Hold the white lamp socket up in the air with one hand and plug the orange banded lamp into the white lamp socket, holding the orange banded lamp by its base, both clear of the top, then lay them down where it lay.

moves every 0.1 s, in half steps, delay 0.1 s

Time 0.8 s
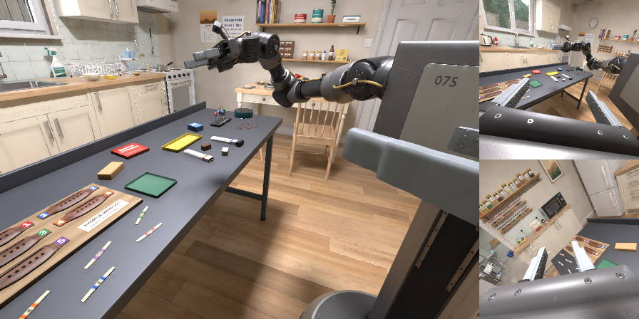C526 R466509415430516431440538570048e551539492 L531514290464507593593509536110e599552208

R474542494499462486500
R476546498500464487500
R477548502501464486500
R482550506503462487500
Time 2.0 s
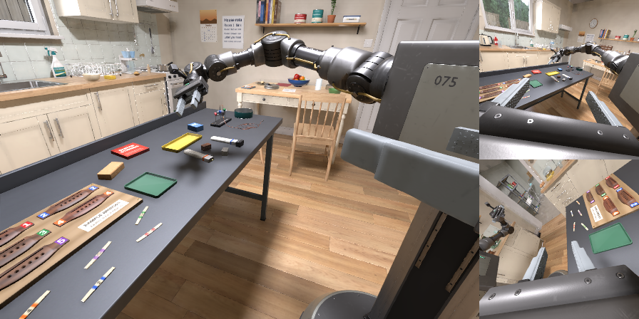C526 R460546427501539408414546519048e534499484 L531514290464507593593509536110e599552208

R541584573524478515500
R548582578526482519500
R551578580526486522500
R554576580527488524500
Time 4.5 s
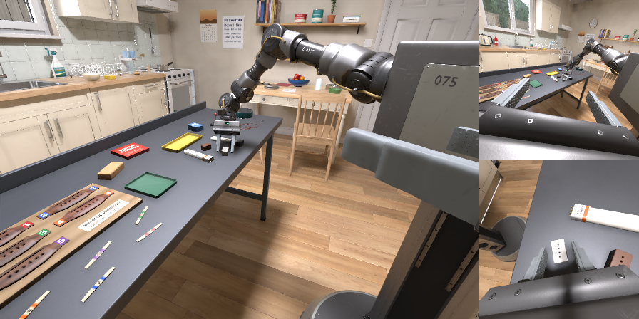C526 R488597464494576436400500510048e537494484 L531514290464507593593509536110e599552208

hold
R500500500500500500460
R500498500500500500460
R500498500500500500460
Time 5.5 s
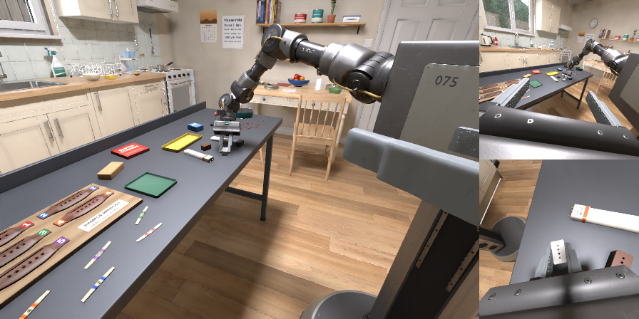C526 R487597464494576436400500510023e536494484 L531514290464507593593509536110e599552208

R500480500 L492512519500500497460
R501460496498502499500 L484522536498500496460
R500448490498504496500 L478528549497500495463
R501450477495508491500 L473534558498500493500
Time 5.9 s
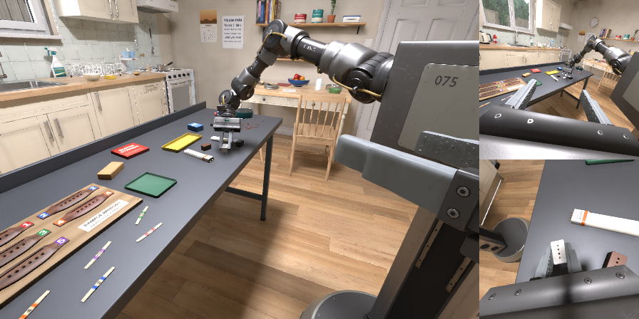C526 R488591464493576436401501511023e537491484 L528517295464508593593508536077e597553209

R502458463491512485500 L468542567496500492500
R503470446486518479500 L466546573496500492500
R502478434485522475500 L465546577496500492500
R504484429483524470500 L465548577495500491500
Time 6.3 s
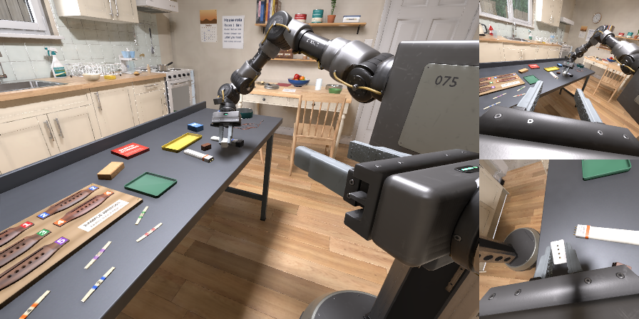C526 R488584455496572431403513520023e539485483 L522525309465512593594503535062e587556217

R503484430482526472500 L465546575495500491500
R501484429483526473500 L465546575496500492500
R503484430483526473500 L466546576498500490500
R503484430484524472500 L466548576498500490500
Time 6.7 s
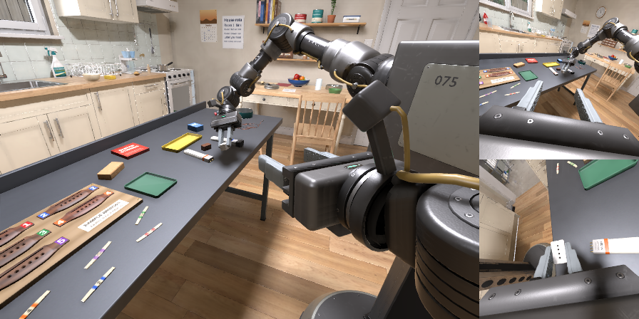C526 R488581441496565424413535534023e541487485 L515535325466517593594498534062e577559227

R500484430483524473500 L465548575495498491500
R502486432484526472500 L464546576495498491500
R502484432483526473500 L465546575496500492500
R502484432483526473500 L466546576496500492500
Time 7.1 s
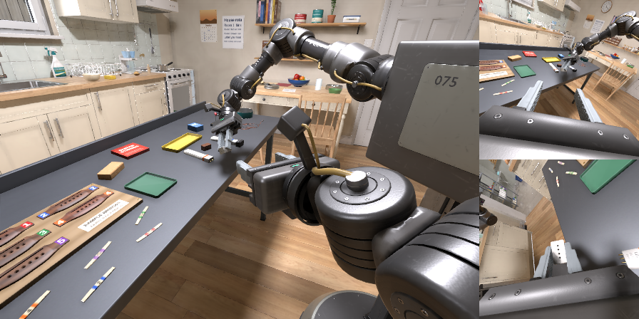C526 R489578426494557418429555543023e544491488 L508544340468522592594493535062e569562239

R500484430483526473500 L465546575496500492500
R500484430483524473500 L464546576496500492500e470510571
R502486432483524470500 L465548575496498492500
R499484432483526470500 L466546573498498490500
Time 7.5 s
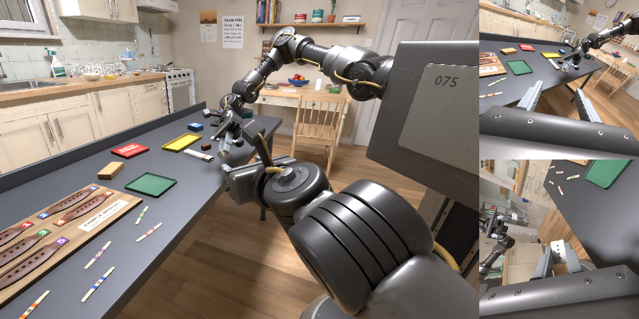C526 R489575412489548413449572547023e545497490 L500554356470526592593488534062e562563253

R499484432483526473500 L469542570496500492500
R500484433483526473500 L471536561496500492500
R500484430483526473500 L475532552
R500486433484524472500 L482524537498498496500
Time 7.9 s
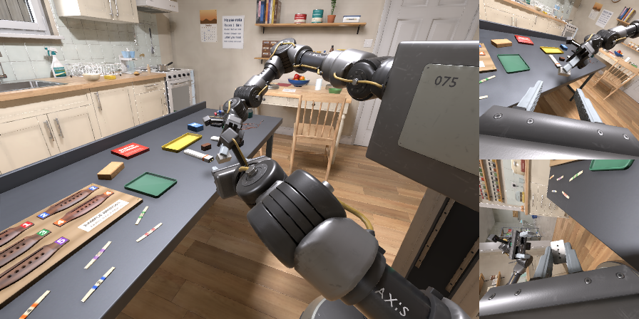C526 R489572398482540410474586544023e546505492 L494563370471530591592483534062e557563266

R499484432483524473500 L488514524
R499484438485524475500 L494506511
R500486443488522477500
R500492459491516482500
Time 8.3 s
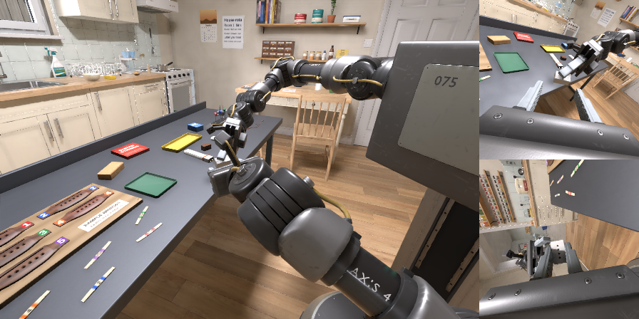C526 R488569385474535410498593537023e546520493 L492565374471531591592483535062e556562272

R500494474493510489500
R502498488
hold
hold
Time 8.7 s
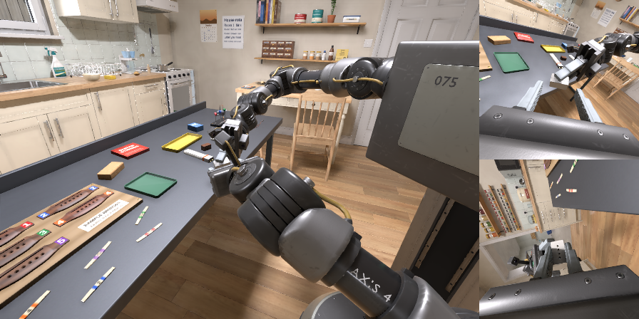C526 R488568381470533411506594533023e546529492 L492565374471531591592483535062e556563272

hold
L498502506
L496504512
L494506521
L492508529498502499500
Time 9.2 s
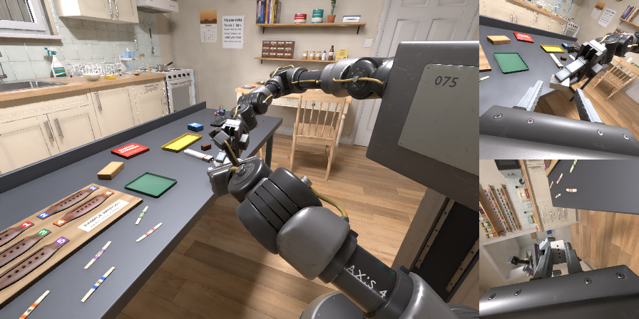C526 R488568381470533410506594533023e546529492 L491566376471531591592483535062e555562273

L491510534
L491512534501500498500
L493510525
L496506515
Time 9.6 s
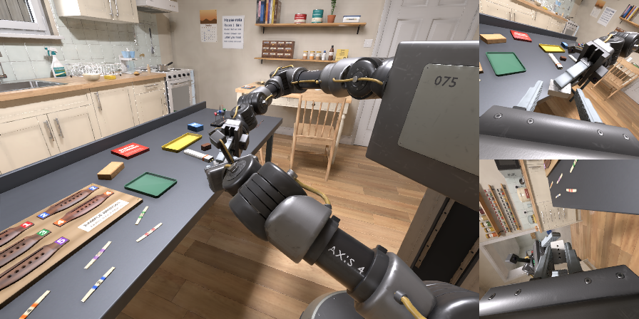C526 R488568381470533410506594533023e546529492 L490568382472531591592482534062e554561278

L498502506
L500500503
hold
L500498500500500500460
L500500500500500500460
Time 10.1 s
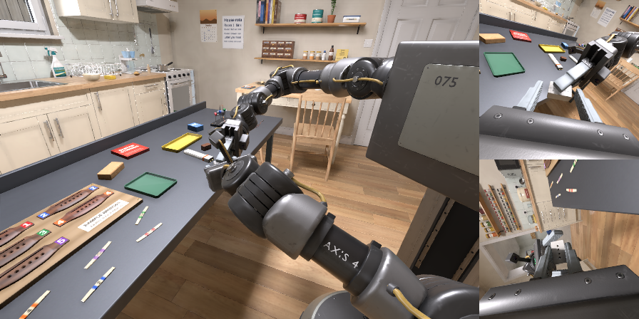C526 R488568381470533410506594533023e546529492 L489569384472531591592482535062e554561280

L501500498500500500460
L501500498500500500460
L500500497500500500460
hold
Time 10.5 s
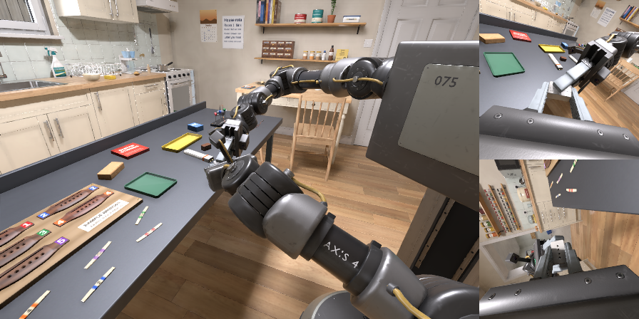C526 R488568381470533410506594533023e546529492 L489569384472531591592482534040e554561280

hold
R500498500
hold
L500500500
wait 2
R500500500500500500519
hold
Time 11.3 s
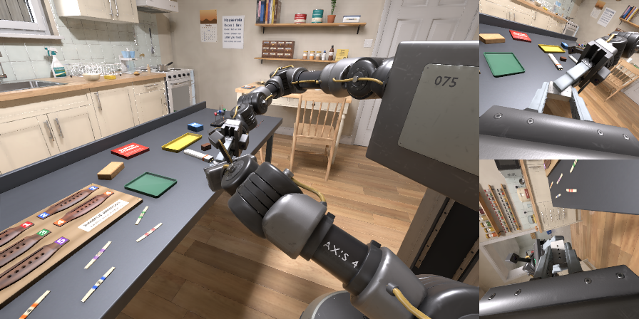C526 R488568381470533411506594533023e546529492 L489569384472531591592482534040e553561280

hold
hold
R502498504
R505494512
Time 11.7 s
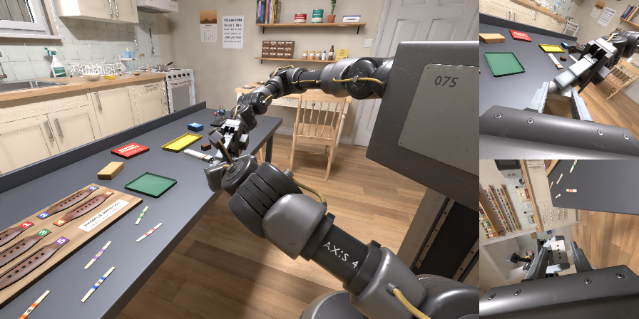C526 R488568381470533410506594533042e546529492 L489569384472531591592482534040e554561280

R510490526
R513488541503502500500
R511490553508504499514 L501498498501498498500
R503496559517508498500 L500498497502498494500
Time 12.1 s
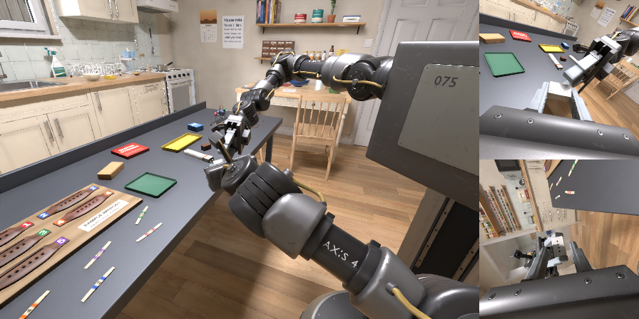C526 R490566387470535411507594534042e546515493 L489569384472531591592481534040e553561280

R493506559524512499500 L495496496507494488500
R484514557530514498500 L491494498511492480500
R480520556534516497500 L490494500514488473500
R479522558537518496500 L488492498517486470500
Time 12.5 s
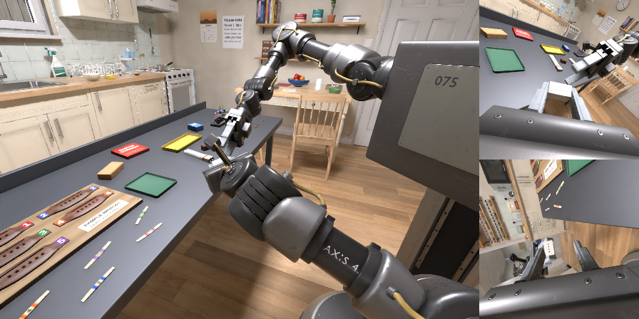C526 R488568399463550421511586549056e546492489 L488568383471529591588470537040e554562281

R480522556539520496500 L490492497518486468500e512522517
R480522556539520496500 L488492496519486467500
R480520556538518498500 L488492498519484467500
R480520559537518496500e479446459 L487494497519484467500
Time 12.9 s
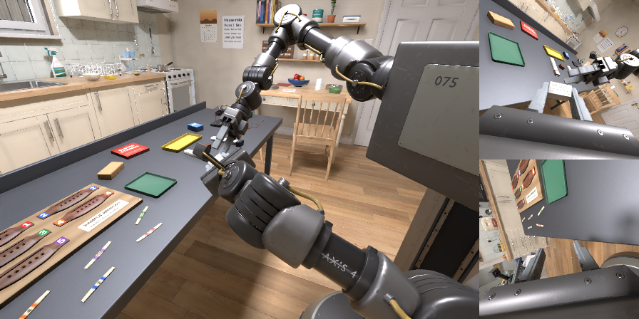C526 R484572411456569443521570568056e545480484 L486566383468524592574446540040e556565284

R482518560538518495500 L487494497519484467500
R480518559539518496500 L487492494519486467500
R482518557538518498500 L488492496518486468500
R482518560538518498500 L487494497518486468500
